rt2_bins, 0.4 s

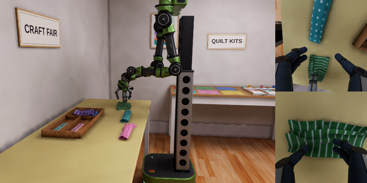R 425 -85 855, 4 -1 -100, -28 96 -2, 61, tips 0 -40 145, 12 39 147, -12 38 147. L 396 177 937, 0 -14 -99, 99 17 -3, 73, tips 0 46 146, 12 -45 147, -12 -45 146. Base. Camera 159 2000 1326, 7 -98 -18, -100 -7 1

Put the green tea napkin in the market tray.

0 133 141 106 128 133 93 130 128 128 128 128 128 128 128 128 128 128 128 128 128 128 128 105 128 128 128 128 128 128 128 128 128 128 128 128
